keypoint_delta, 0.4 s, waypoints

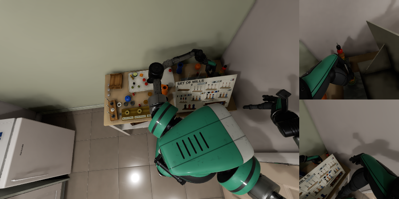R 433 632 215, -32 84 44, 90 13 42, 96, tips 15 -12 123, 21 106 124, 4 106 125, -13 107 122, -28 104 102. L 379 947 561, 11 89 -45, -97 1 -23, 0, tips 19 -42 122, 16 -57 125, 7 -44 66, -9 -41 59, -22 -41 53. Base. Camera 1070, -9 93 36, 100 9 0

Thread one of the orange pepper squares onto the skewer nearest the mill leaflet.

R500500501t500500500 L498507502499499499499500499t496503501i500502499m500500501r499499500l501501501 B500500500
